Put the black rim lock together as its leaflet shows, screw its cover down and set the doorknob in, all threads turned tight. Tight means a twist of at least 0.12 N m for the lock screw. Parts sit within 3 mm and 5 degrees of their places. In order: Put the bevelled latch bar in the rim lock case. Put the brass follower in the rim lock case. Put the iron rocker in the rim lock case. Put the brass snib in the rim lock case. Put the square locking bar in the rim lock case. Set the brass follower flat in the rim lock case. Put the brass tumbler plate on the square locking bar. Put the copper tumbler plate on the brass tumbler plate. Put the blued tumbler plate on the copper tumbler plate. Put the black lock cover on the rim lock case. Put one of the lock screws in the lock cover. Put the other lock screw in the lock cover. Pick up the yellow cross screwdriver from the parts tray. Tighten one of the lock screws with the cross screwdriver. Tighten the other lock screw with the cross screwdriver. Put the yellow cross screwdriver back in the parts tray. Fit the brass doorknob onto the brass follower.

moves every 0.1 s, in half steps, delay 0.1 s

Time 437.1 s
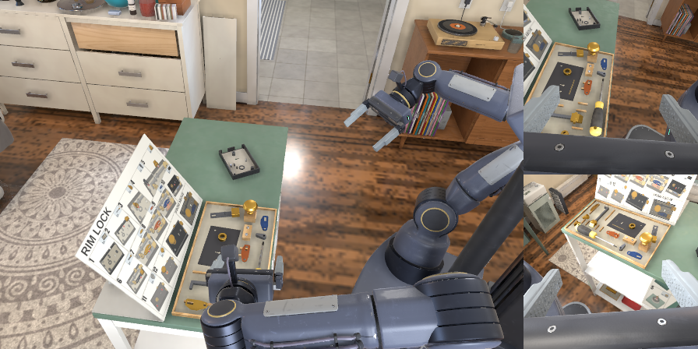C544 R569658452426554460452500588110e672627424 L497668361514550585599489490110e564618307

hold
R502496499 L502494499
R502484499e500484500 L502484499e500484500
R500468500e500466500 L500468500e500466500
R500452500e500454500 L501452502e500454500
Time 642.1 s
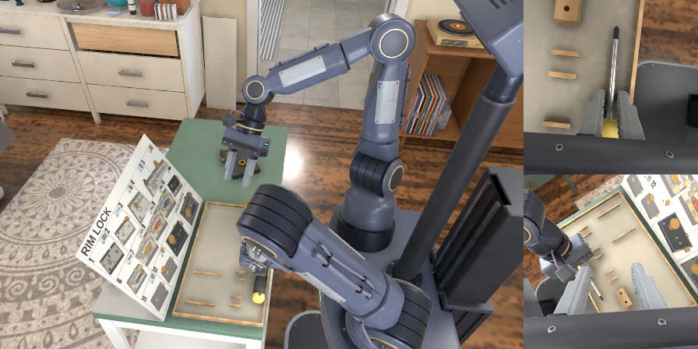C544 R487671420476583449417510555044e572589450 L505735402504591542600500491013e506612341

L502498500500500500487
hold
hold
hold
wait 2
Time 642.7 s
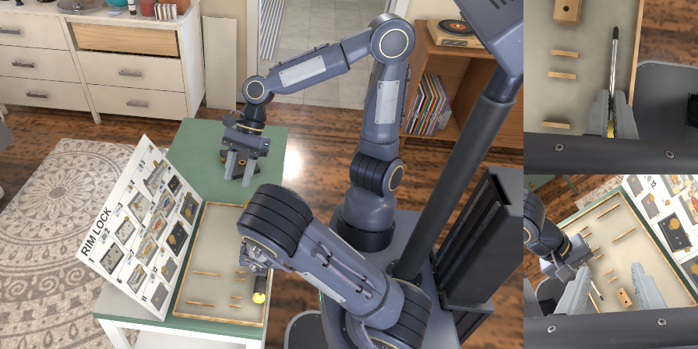C544 R487671420476583449417510555044e572589450 L505735402504591542600500491005e507612341

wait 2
L502482498
L502460498500504502500
L496436496501520512500
L487424495502540522500
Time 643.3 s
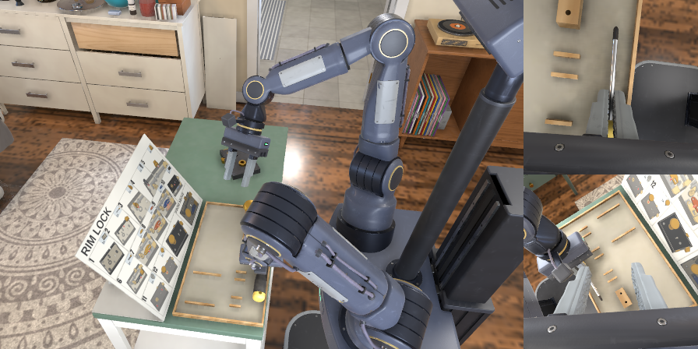C544 R487671420476583449417510555044e572589450 L505731402504590542599500490005e509609340

L477428495504566534500
L469442493505586546500
L465460492506598552500
L465468492504598554500e488514443
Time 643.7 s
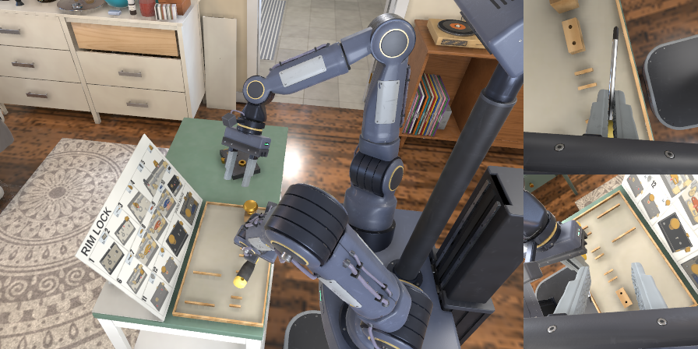C544 R487671420476583449417510555044e572589450 L500717401501590544578526443005e516603328

L467474492502598554500
L467476494502598554500
L467480494502596554500
L465484492502598556500
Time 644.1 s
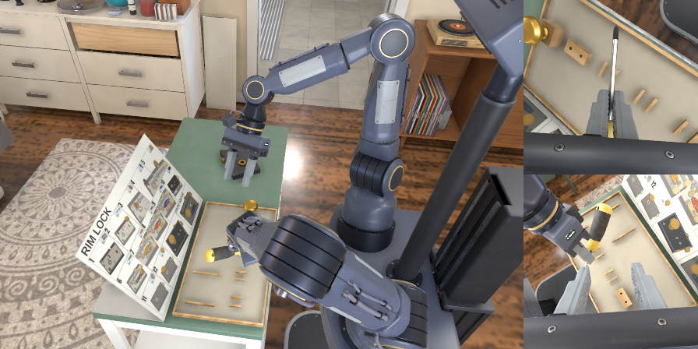C544 R487671420476583449417510555044e572589450 L494712400499589545520545413005e514606320

L467488492500596556500
L467490494498596557500
L467490494499596559500
R502500498 L467494494497596559500
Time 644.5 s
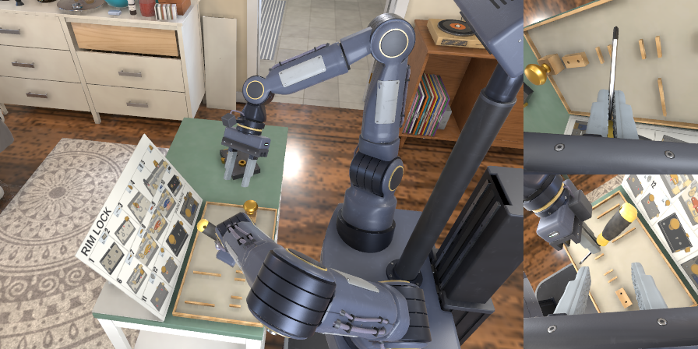C544 R487671420476583449417510555044e572589450 L486709398496588548443537426005e510612310

R499508494 L465496492497596559500e475548459
R497518488 L467500494494592557500e473552461
R494526483500502500500 L473504493495576549500
R496532478 L481506496496558539500
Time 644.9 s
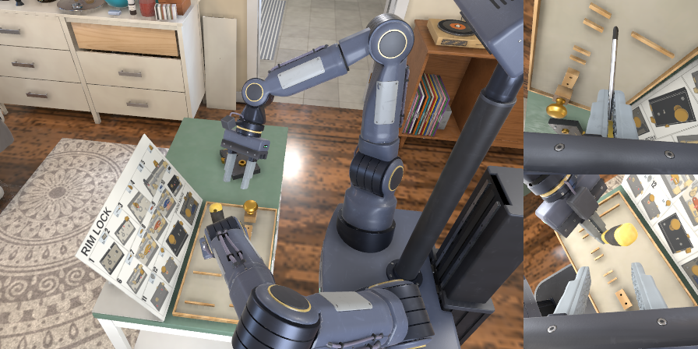C544 R486673419476583449417509555044e571589449 L479709397493587549402502481005e505621302

R496530480 L488508497499540526500
R496524486 L494508499500524516500
R499512492 L498506498499510508500
hold
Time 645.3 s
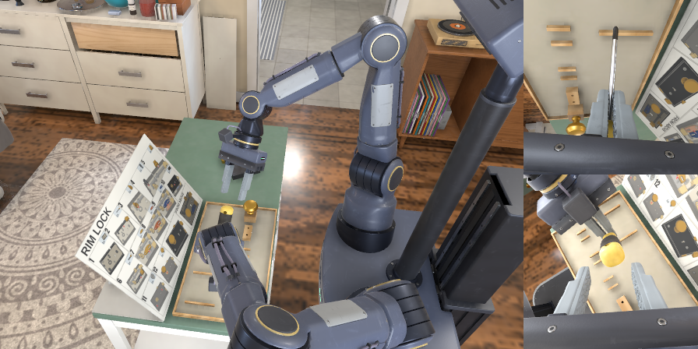C544 R485679415476583450417510555044e566589446 L476711396491586551402482512005e503626299

L502498502500500500500
hold
L502498500
R500500498
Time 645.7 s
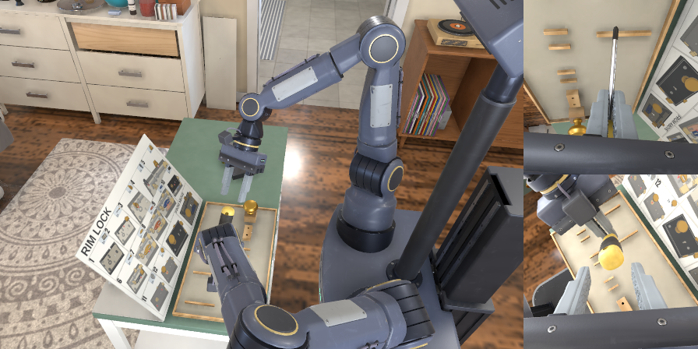C544 R485679414476583450417509556044e566589446 L476711396490586551403481514005e503626299

R497512490
R492528479
R488546467
R484556462e443510462
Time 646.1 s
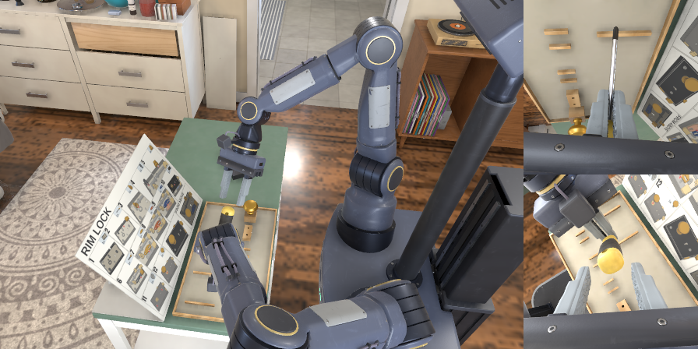C544 R484682412476583450417510556044e563589444 L476711396490586551403481514005e503626299

R486558465e444512464
R489546471
R494532481
R496520486
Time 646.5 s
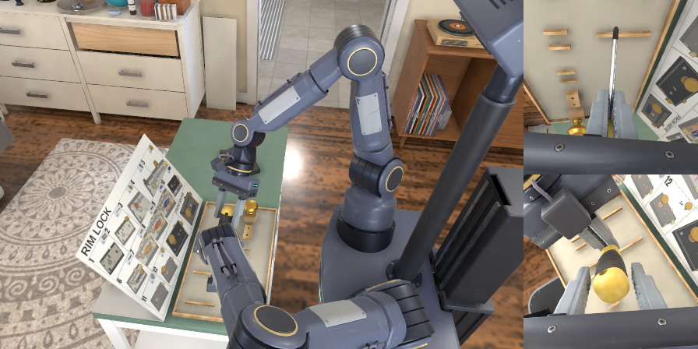C544 R480693405476583450417510556044e552591437 L476711396490586551403481514005e503626299

R499510494
hold
hold
R502498502500500500460
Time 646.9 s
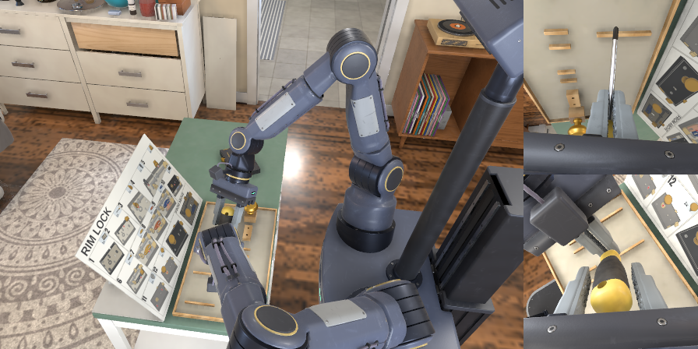C544 R479696403476583450417509556044e549592436 L476711396490586551403481514005e503626299

R502498500500500500460
R502498500500500502460
hold
R504498500500500500466
hold
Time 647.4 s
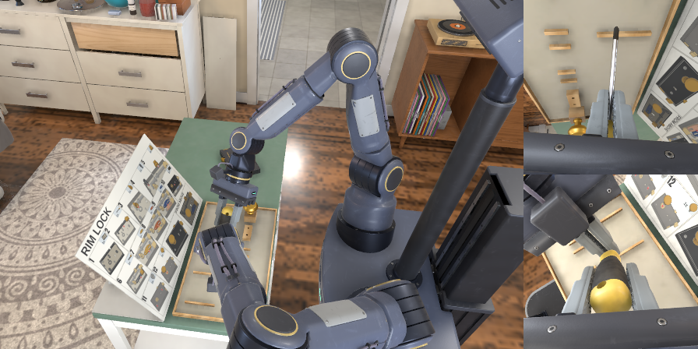C544 R479696403475583450417509556034e550592436 L476711396491586551403481514005e503626299

R502498500
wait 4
L502500500500502500517
hold
hold
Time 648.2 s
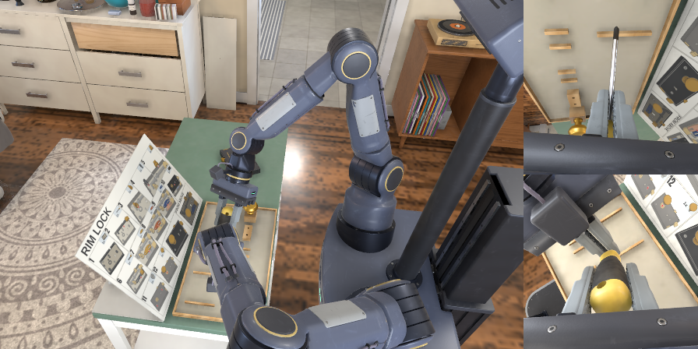C544 R479696403475583450418509556034e550592436 L476711396491586551403481514005e503627299

R502498502498498500500
hold
hold
hold
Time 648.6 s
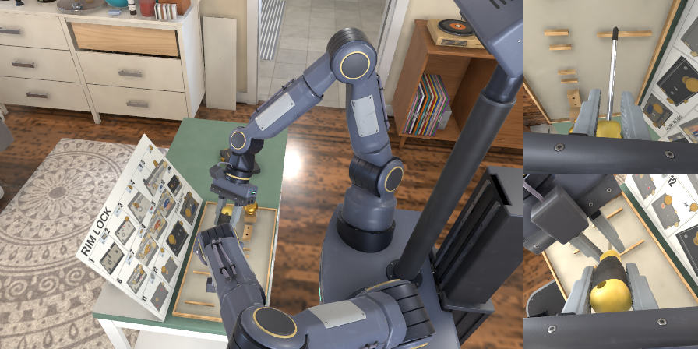C544 R479696404476583449417509555034e549592436 L476711396491586551403481515022e502627299

hold
R507496527502498502500
R512492557505490506500
R519484595518460518500
R522480620534428532500 L502498502
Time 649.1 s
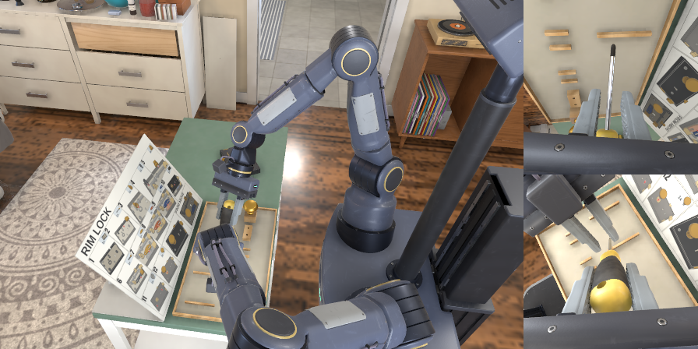C544 R481696411476583450414506551034e551592439 L476711396491586551403481515022e503627299

R523480628541406540500
R524482624543398539500
R524484622542394537500
R523486618540394534500
